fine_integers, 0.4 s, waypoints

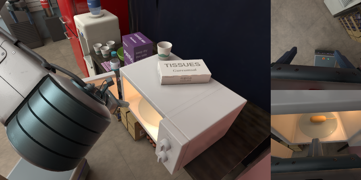R 271 -573 860, 51 -57 -64, -71 -70 5, 0. L 725 239 1009, 0 0 -100, 0 -100 0, 110. Camera -179 -728 1393, 71 17 -69, 22 -98 -2
27093,-57337,86015,23702,-9521,10715,0,72459,23927,100868,-31398,2,16,11000

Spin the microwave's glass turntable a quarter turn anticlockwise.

27546,-57718,84839,23796,-9843,11335,0,72437,23935,100918,-31399,-1,-1,11000
